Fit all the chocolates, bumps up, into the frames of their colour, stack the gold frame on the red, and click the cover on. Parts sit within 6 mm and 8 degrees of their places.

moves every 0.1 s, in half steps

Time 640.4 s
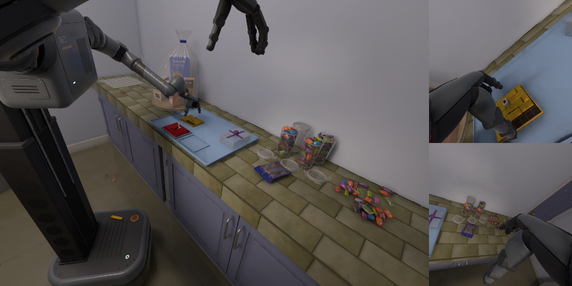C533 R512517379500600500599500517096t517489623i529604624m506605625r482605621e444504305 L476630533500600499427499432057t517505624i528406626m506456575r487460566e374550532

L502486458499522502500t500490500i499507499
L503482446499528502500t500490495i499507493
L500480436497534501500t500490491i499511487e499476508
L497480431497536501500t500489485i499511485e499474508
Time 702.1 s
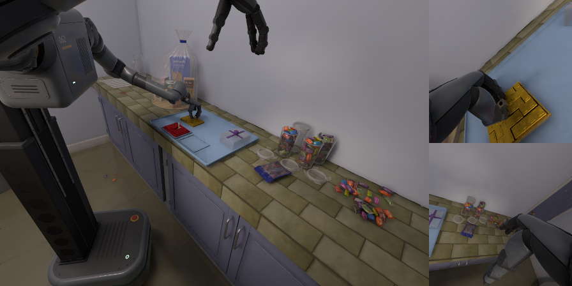C533 R512517379500600500599500517096t517489623i529604624m506605625r482605621e444503305 L479640539500600500423500436019t517472623i525435624m506437624r487460567e372569521

Lt500497500i500504500m500505500
L498502499i500499500m500499500
Lt500497501i500499500m500499500
Lt500497501
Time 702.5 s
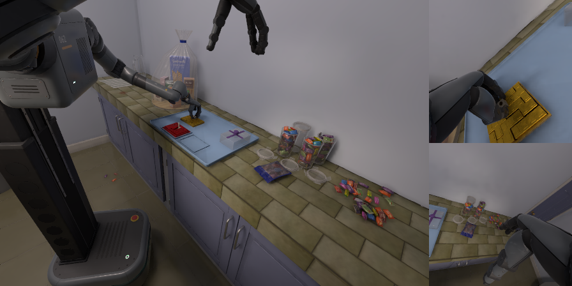C533 R512517379500600500599500517096t517489623i529604624m506605625r482605621e444503305 L479640539500600500423500436016t517469623i525436625m506437625r487460567e372569521

Lt500496500
Lt500494500
Lt500496500
Lt501490497i500505499m500506498r500500498
Lt502481493i499510497m500511495r500500497
Lt503475489i499514495m500514493r500500497
Lr500500497
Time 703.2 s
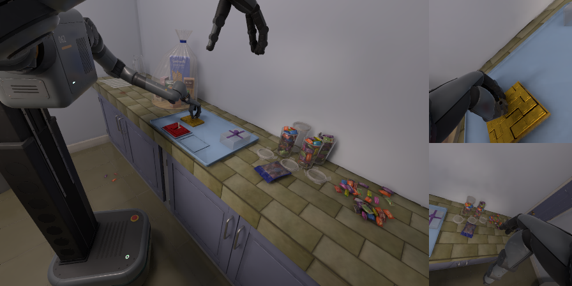C533 R512517379500600500599500517096t517489623i529604624m506605625r482605621e444503305 L479640539500600500423500436011t517465623i525437624m506438624r487460564e372569521

Lt503475490i499513496r500500497
Lm500513495r500500497
Lr500500497
hold
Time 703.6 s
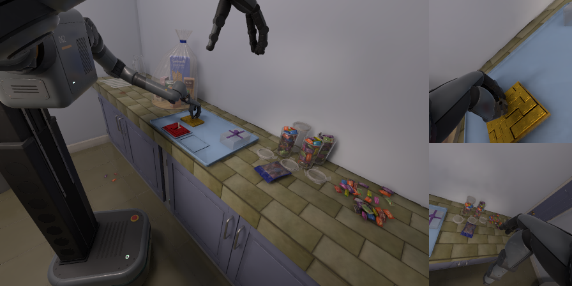C533 R512517379500600500599500517096t517489623i529604624m506605625r482605621e444503305 L479640539500600500423500436011t517465623i525437624m506438625r487460561e372569521

Lr500499497
hold
Lt502481493i499510497m500510496
Lt501493498i500503499m500504499r500501501
Lt500501500i500499500m500499500r500501502
Lt500501500i500499500m500499500
